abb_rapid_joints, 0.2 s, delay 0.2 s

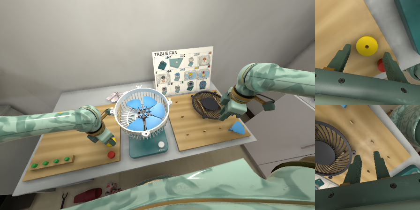R joints 110 87 -114 135 113 -98 23, 319 -356 964, 0 1 -100, -82 57 1, 26. L joints 85 45 -109 119 92 -84 56, 373 183 844, 0 0 -100, -74 -67 0, 66. Torso joints 338. Base. Camera 139 -17 1366, 59 -13 -79, -22 -98 0
T_ROB_R: MoveAbsJ [110.2,86.7,-114.1,135.0,113.2,-98.0,23.0], vmax, fine, tool0;
T_ROB_R: g_MoveTo 25.9;
T_ROB_L: MoveAbsJ [84.5,44.9,-108.9,118.9,92.0,-83.8,55.9], vmax, fine, tool0;
T_ROB_L: g_MoveTo 66.1;
Set_torso [337.9];
Set_base [0.0,0.0,0.0];

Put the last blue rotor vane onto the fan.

T_ROB_R: MoveAbsJ [101.1,96.7,-119.5,123.6,98.5,-82.2,-26.2], vmax, fine, tool0;
T_ROB_L: MoveAbsJ [84.5,44.8,-108.9,118.9,92.0,-83.8,55.9], vmax, fine, tool0;
Set_base [0.0,0.1,0.0];
